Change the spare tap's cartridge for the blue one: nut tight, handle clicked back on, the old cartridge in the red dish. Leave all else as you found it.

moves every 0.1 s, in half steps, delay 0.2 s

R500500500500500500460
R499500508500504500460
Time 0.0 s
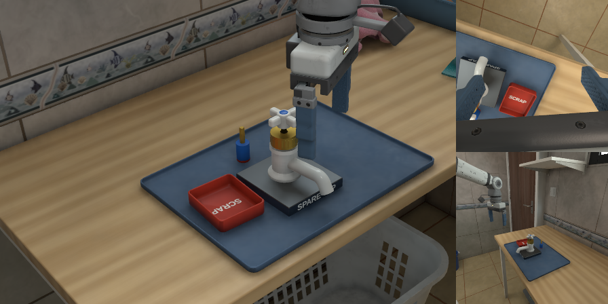C533 R526620444500600500456500410110e610539407

R497504522500508500460
R492508546500520500462
R488512570500536500500
R486514582500548500500
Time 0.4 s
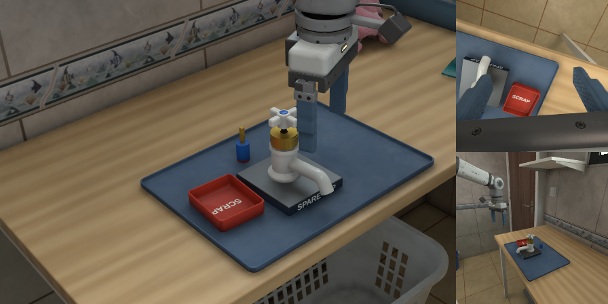C533 R526620447500600500453500412087e609539408

R486514582500552500500
R489514574502554501500
R490512570502554501500
R488512570502554501500
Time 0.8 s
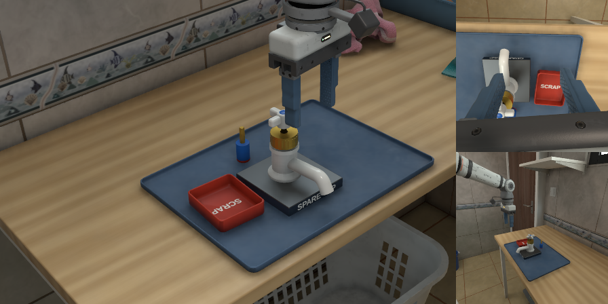C533 R523623462500600499427500432062e602542415

R488512570500554500500
R488514570500554500500
R489512572500554500500
R488512578500552500500
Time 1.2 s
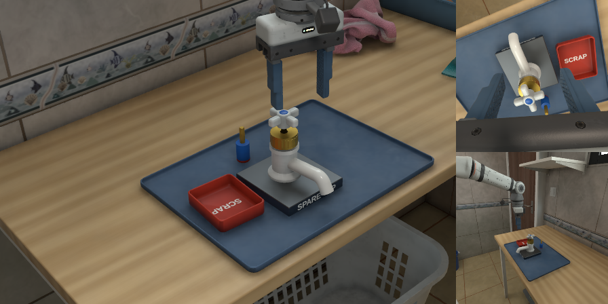C533 R521626477500600500406500465062e596546423

R486514584502550501500
R489514574502540501500
R493510554502526501500
R495504530500514500500
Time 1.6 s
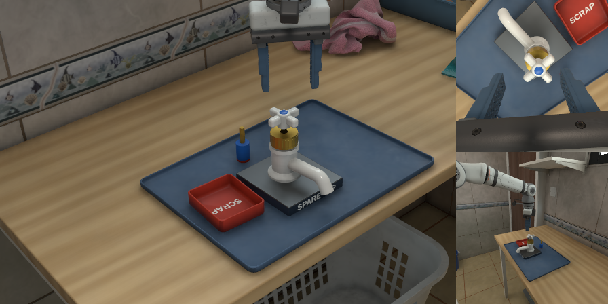C533 R518628493500600500400500500062e589551432

R498502512
hold
hold
R500498500
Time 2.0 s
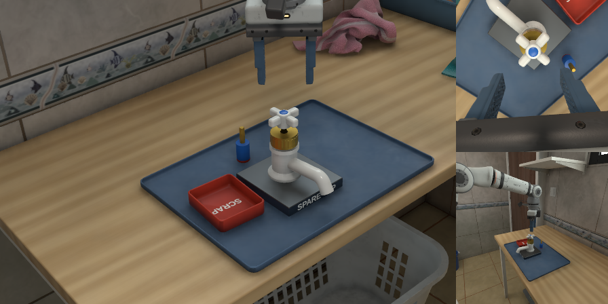C533 R517630498500600500400500509062e586555437

R498502499
R497510495
R497522489
R495534484502502501500
R493544481
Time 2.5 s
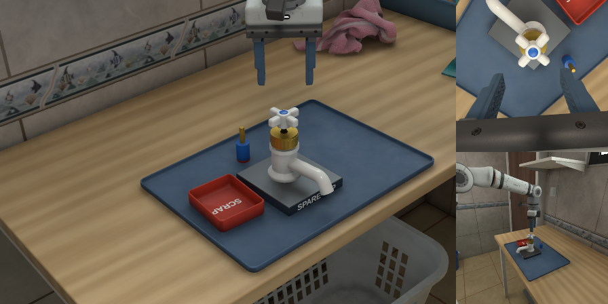C533 R517630498500600500400500509062e586555437

R495550484500502500500
R499552491
R499542497
R500530500
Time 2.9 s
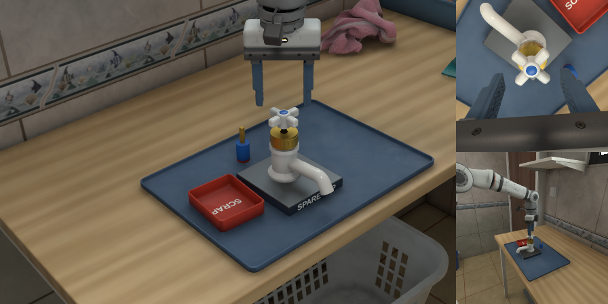C533 R516639495500600500401500510062e585555436

R500514500
hold
hold
R500500500500500500460
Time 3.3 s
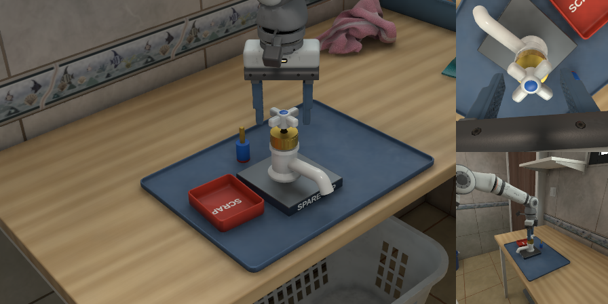C533 R516645494500600500401500511062e584556437

R500500500500500500460
R500500500500500500460
R500498500500500500460
R500498500500500500460
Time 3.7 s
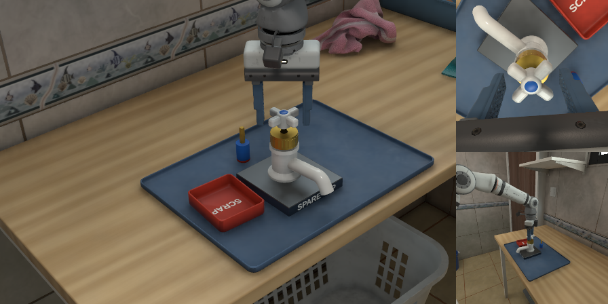C533 R516645494500600500401500511056e584556437

R500500500500500500460
R500500500500500500463
hold
hold
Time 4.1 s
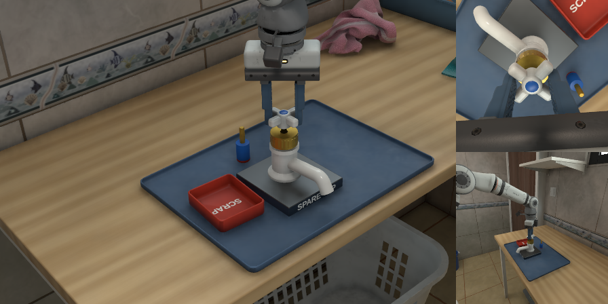C533 R516645494500600500401500511036e584556437

R500494500
R500484500
R500474500
R500462500
R502466501
R505476504500502500500
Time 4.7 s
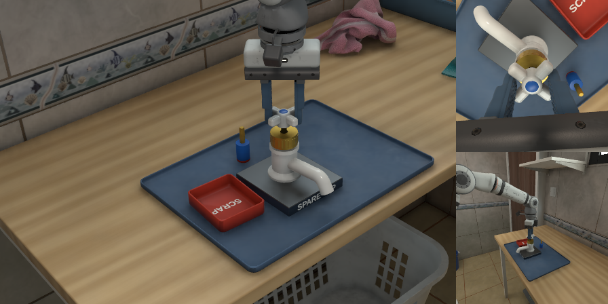C533 R516645494500600500401500510035e584556437

R527490509500508500500
R551508516500516500500
R570530523500524500500
R580544526500534500500
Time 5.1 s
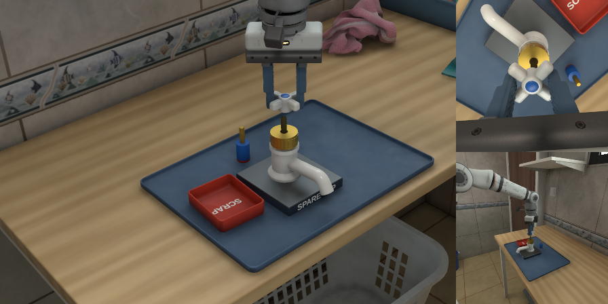C533 R518638495500600500401500513035e586554436

R580558526500542500500
R576568526500544500500
R564580523500544500500
R553588517500542500500
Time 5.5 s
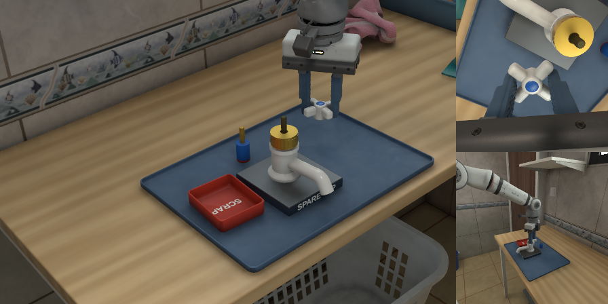C533 R533646500500600500406500534035e593552438

R538586512501536498500
R523578507503526499500
R510560503502516501500
R504540501
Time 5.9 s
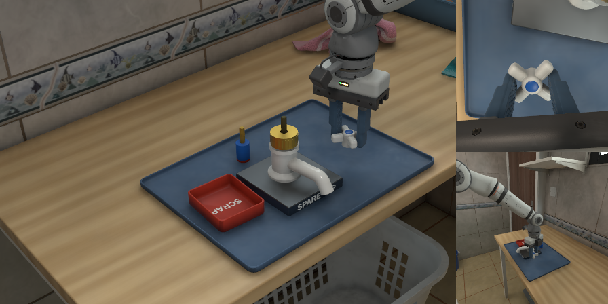C533 R544663504500600500420500560035e594554443

R500520500
R500508500500500500500
hold
hold
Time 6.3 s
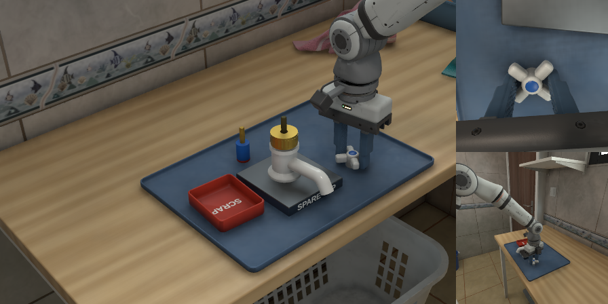C533 R545673504500600500424499565035e592557446

R500500500
hold
hold
hold
R500500500500500500522
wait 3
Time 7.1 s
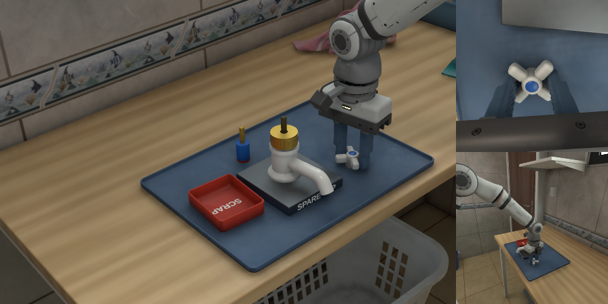C533 R545673504500600500425500566035e592557446

hold
hold
R500498500
R500488500
R499472497
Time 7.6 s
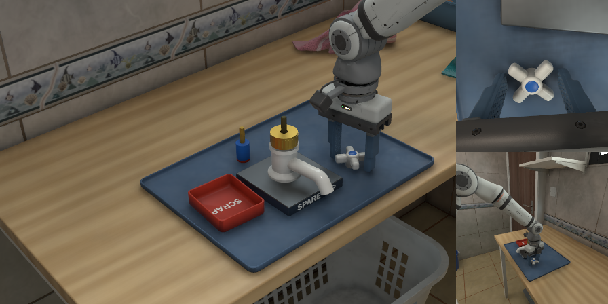C533 R545673505500600500425500566057e592557446

R489456494500506500500
R478444491500514500500
R456434486500528500500
R437426480500540500500
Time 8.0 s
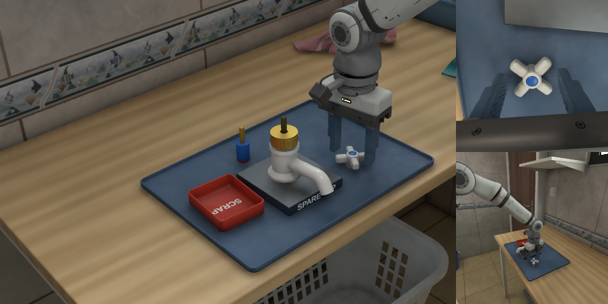C533 R545668504500600500425500567057e593555444

R424426476500548500500
R421428473500552500500
R423434473500548500500
R424438474499542502500
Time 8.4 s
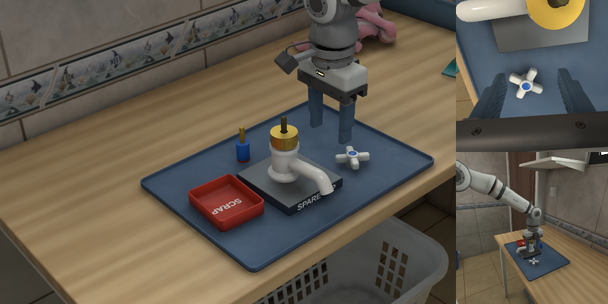C533 R533654500500600500444500583057e591553439

R440452479499530502500
R458468487500518500500
R481484494500508500500
hold
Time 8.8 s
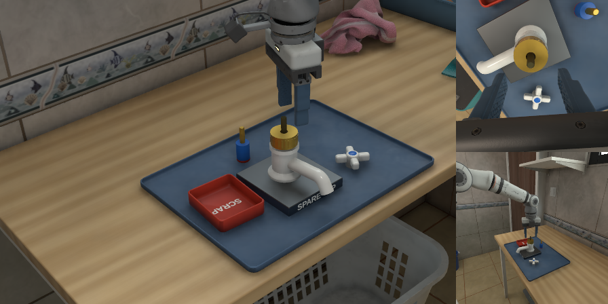C533 R520642495500600500469500595057e586555436

hold
hold
hold
R500514500
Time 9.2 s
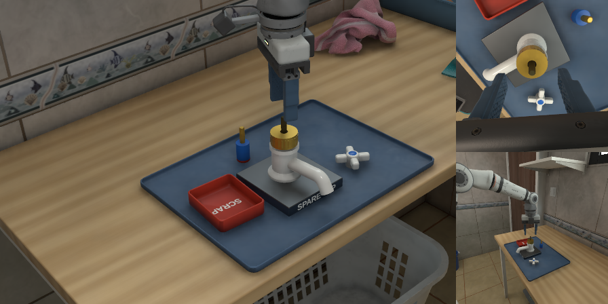C533 R516639494500600500474500597057e585555436

R500530500
R500550500
R498556499
R500552500
R500540500
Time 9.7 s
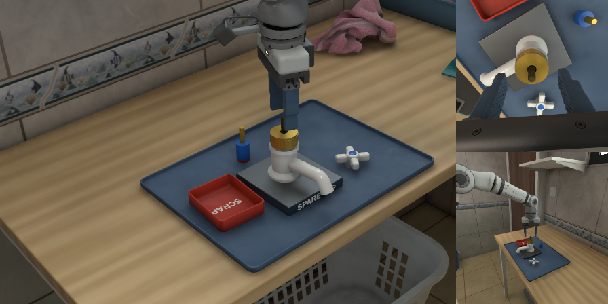C533 R516645494500600500474500597057e584556437

R502524501
R500508500
hold
hold
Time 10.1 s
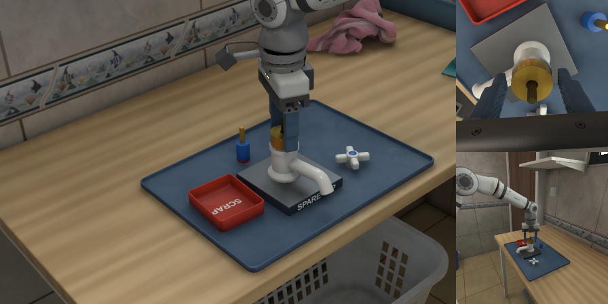C533 R516654494500600500474500597057e582558439

hold
R500498500500500500460
R500498500500500500460
R500500500500500500460
R500500500500500500460
R500500500500500500490
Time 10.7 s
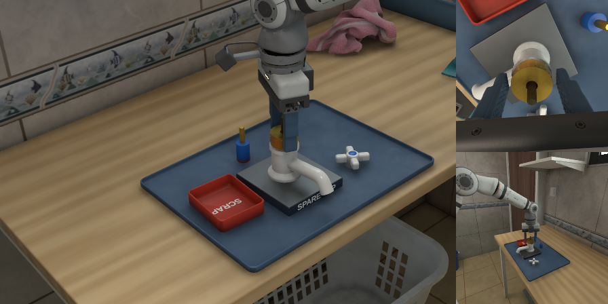C533 R516654494500600500474500597054e582558439

R500500500500500500490
R500500500500496500490
R500500500500474500500
R500500500500446500500
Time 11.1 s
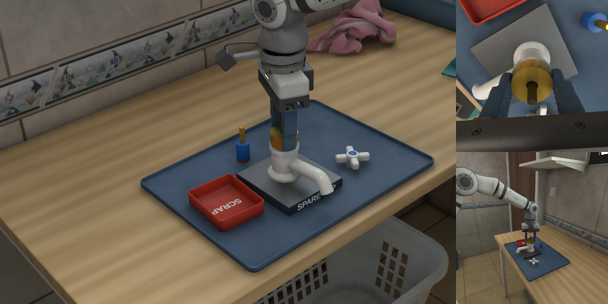C533 R516654494500600500474500597043e582558439

R500500500500416500500
R500500500500398500500
R500500500500388500500
R500500500500386500500
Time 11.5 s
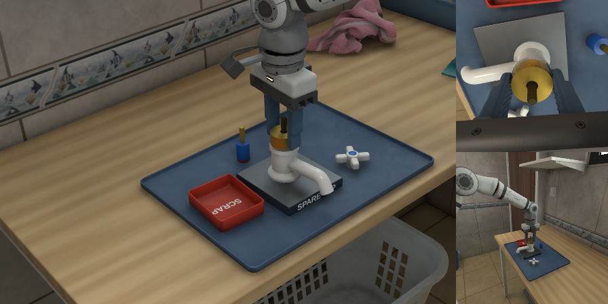C533 R516653494500600500436500577043e582558439

R499500502500384500500
R499500502501384498500
R499500502501384498500
R499500502501386498500
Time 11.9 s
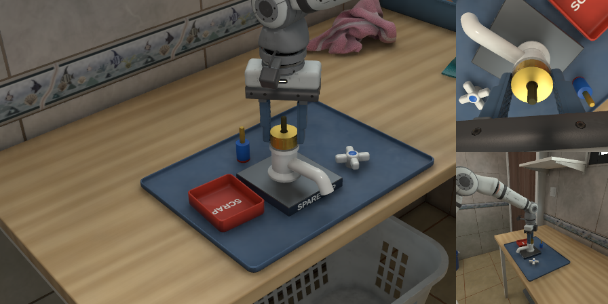C533 R516653494500600500402500518043e582558439

R499500502501386498500
R499500502501386498500
R497500501501384498500
R497500501500384500500
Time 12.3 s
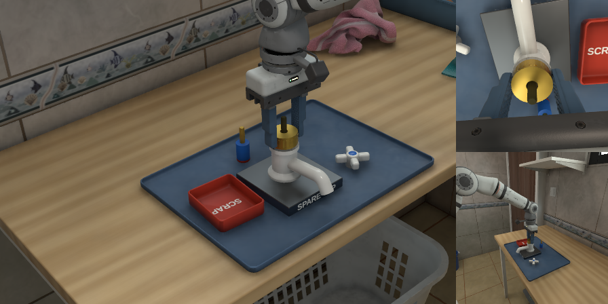C533 R516653494500600500424499434043e582558439

R497500501502384501500
R497500501502386501500
R498500499502386501500
R498500499502384501500
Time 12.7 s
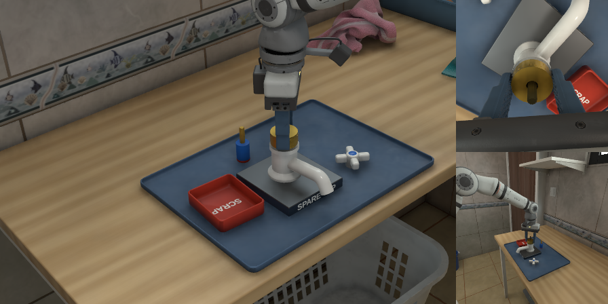C533 R516653494500600500495500400043e582558439

R498500499500384500500
R498500499500384500500
R498500499500386500500
R498500499500386500500
